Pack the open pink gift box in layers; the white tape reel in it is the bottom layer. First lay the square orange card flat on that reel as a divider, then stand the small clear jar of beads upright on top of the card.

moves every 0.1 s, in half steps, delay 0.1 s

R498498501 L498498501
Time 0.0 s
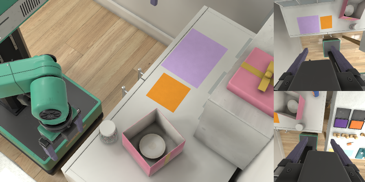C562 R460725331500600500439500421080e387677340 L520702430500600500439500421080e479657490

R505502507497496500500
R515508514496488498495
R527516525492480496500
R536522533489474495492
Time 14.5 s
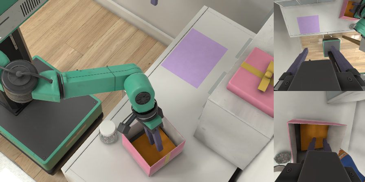C562 R517777348523593471557463427024e429714368 L520702430500600500439500421080e479657490

R488508511
hold
hold
hold
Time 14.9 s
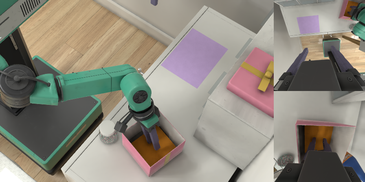C562 R516779350523593470557462427024e427715365 L520702430500600500439500421080e479657490

R497474500502500499500
R497448500503502498500
R496424501506506498500
R492410503508508497508
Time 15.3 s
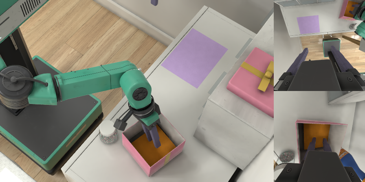C562 R516772350524593472556463426024e427713364 L520702430500600500439500421080e479657490

R479420505514512495500
R465440510520516493521
R450466513524520493500
R443490516526522492512e446510448
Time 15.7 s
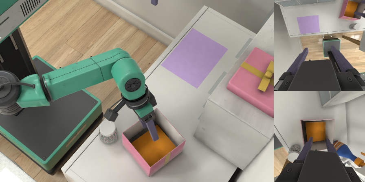C562 R511756352526594480546469417045e422708357 L520702430500600500439500421080e479657490

R441500517527522490500
R441502517527522490512
R441500517527522493500
R439502518527522493511
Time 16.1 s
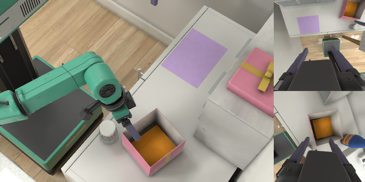C562 R499756355531595493529484406069e409711346 L520702430500600500439500421080e479657490

R437514518526520492500
R437526518523516494500
R449530514515510497500
R464530511
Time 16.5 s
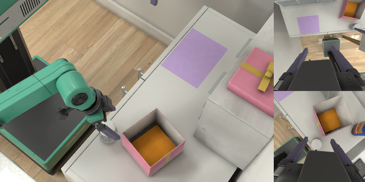C562 R486759359537593504516498401080e394717340 L520702430500600500439500421080e479657490

R480520507503502500500
hold
hold
hold
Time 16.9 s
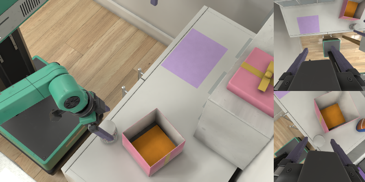C562 R483763360537593506514500401080e388719339 L520702430500600500439500421080e479657490

R498522501
R498544501500500500495
R498558501
R498564501498500501488
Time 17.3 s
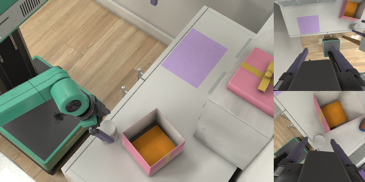C562 R483769360537593506514500401080e388720339 L520702430500600500439500421080e479657490

R498554501
R500538503
R498520501
hold
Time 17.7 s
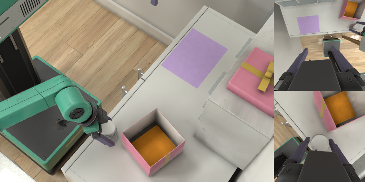C562 R483780360536593505514500401068e388725341 L520702430500600500439500421080e479657490

hold
R497498500500500500472
hold
hold
hold
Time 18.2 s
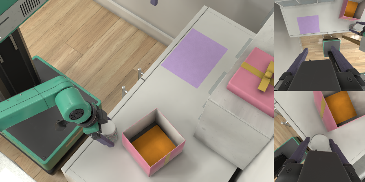C562 R483780360536593505514500401066e388725341 L520702430500600500439500421080e479657490

hold
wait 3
R498478501e501486494
R498452501
R498430501
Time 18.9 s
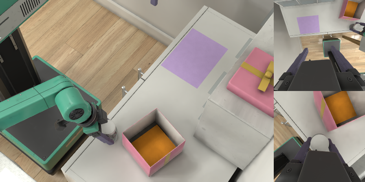C562 R483779360537593505514500401055e388724340 L520702430500600500439500421080e479657490

R498414501
R504406499
R515410497
R542428490
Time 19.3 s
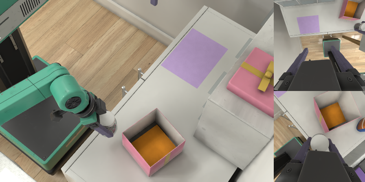C562 R483761359537593505514500401055e390718339 L520702430500600500439500421080e479657490

R568452482502500499500
R584476480500500497500
R589494477
R586502476
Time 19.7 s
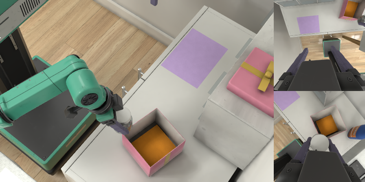C562 R496751356536593507515501401055e403713342 L520702430500600500439500421080e479657490

R580502478
R562500483
R541500488
R519500492
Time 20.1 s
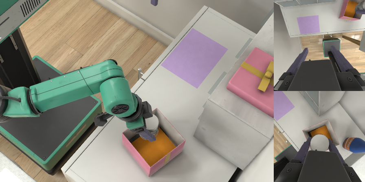C562 R514751352536593507515501401055e418709352 L520702430500600500439500421080e479657490

hold
hold
hold
R498524501
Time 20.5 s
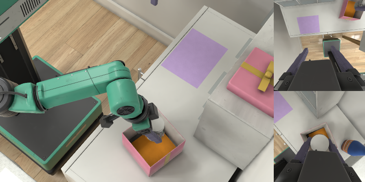C562 R516751351537593506515500401055e420708355 L520702430500600500439500421080e479657490

R498552501e498516501
R497574500
R496582498
R497568500
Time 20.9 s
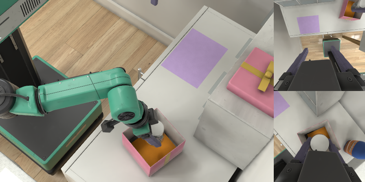C562 R516762350537593506514500401055e420712355 L520702430500600500439500421080e479657490

R497548500
R497532500
R497522502499502498516
R497512502
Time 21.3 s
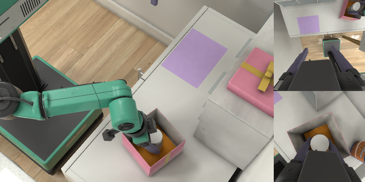C562 R516774350537593506514500401055e420717356 L520702430500600500439500421080e479657490

R497502500500500500500
hold
hold
hold
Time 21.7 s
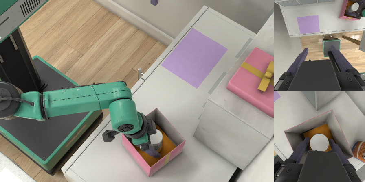C562 R516776350537593505514500401071e420718357 L520702430500600500439500421080e479657490

hold
hold
R496478501
R496456501
R497434500
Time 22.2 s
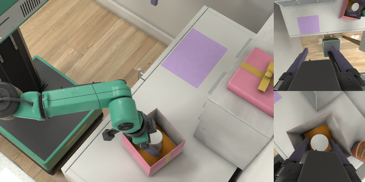C562 R516773350537593505514500401071e420717356 L520702430500600500439500421080e479657490

R496418501
R492412506
R487412509500500500506e495464489
R474422518e486468480
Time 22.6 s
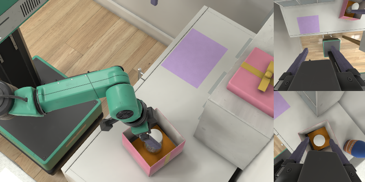C562 R516755351538593505514500401071e419711354 L520702430500600500439500421080e479657490

R462436527501500502509
R465454523
R473472517
R485486510
